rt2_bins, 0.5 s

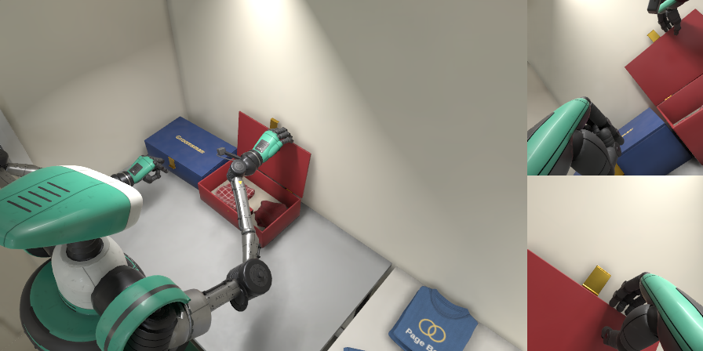R 737 20 285, 79 0 -61, 61 0 79, 31, tips 15 24 124, 21 70 125, 4 70 125, -12 70 121, -28 72 110. L 453 317 157, 72 1 -70, -70 1 -72, 0, tips 21 -44 80, 18 -47 124, 6 -43 74, -10 -40 66, -22 -39 60. Base. Camera -43 -644 1205, 50 47 -73, 68 -73 -1

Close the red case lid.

0 112 128 129 128 127 128 180 128 128 128 128 128 128 127 128 128 128 128 128 128 128 128 128 128 128 128 128 128 255 128 128 128 128 128 128 128 128 128 128 128 128 128 128 128 128 128 128
